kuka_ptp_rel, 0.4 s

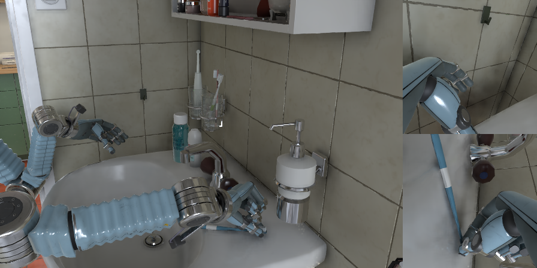R joints 64 67 -34 55 113 -44 -99, 781 -388 147, 60 -35 -72, 50 87 0, 0, tips 19 76 126, 18 98 127, 7 66 80, -10 64 58, -22 62 51. L joints 39 7 -19 137 -40 -115 87, 555 157 174, 64 -34 -69, -41 -91 6, 108, tips 16 -23 126, 25 -155 127, 7 -155 127, -11 -156 122, -28 -156 103. Torso joints 214. Camera 426 -985 616, 33 88 -35, 94 -35 0

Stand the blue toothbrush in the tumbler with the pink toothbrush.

R: PTP_REL {A1 -6.69, A2 10.30, A3 2.94, A4 16.83, A5 -1.96, A6 7.05, A7 9.10}
R: SET_thumb({thumb_x -0.5, thumb_y -4.6, thumb_z 1.6})
R: SET_index({index_x -1.2, index_y 6.0, index_z 2.3})
R: SET_ring({ring_x 0.1, ring_y 0.9, ring_z -1.1})
